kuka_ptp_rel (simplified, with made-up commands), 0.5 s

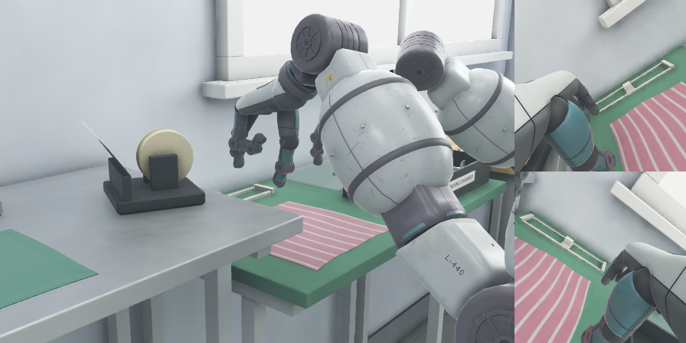R joints 30 13 -33 131 -11 -92 33, 563 -30 103, 14 -1 -99, 99 0 14, 58, tips 22 3 153, 22 109 155, 8 54 93. L joints 23 13 -6 136 4 -89 14, 574 195 138, 16 1 -99, -99 0 -16, 46, tips 21 -13 152, 21 -103 153, 8 -54 93. Torso joints 481. Base. Camera -52 900 375, 64 -72 -25, -75 -67 0

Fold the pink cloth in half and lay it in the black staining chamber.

R: PTP_REL {A1 -0.97, A2 -0.92, A3 -2.44, A4 -6.71, A5 -4.21, A6 8.26, A7 3.07}
R: GRIP(45.4)
R: SET_thumb({thumb_x 0.0, thumb_y 6.7, thumb_z -0.1})
R: SET_index({index_x 0.1, index_y -5.1, index_z -1.4})
L: PTP_REL {A1 -5.06, A2 -0.71, A3 -1.09, A4 -6.91, A5 -2.65, A6 13.01, A7 0.38}
L: GRIP(45.8)
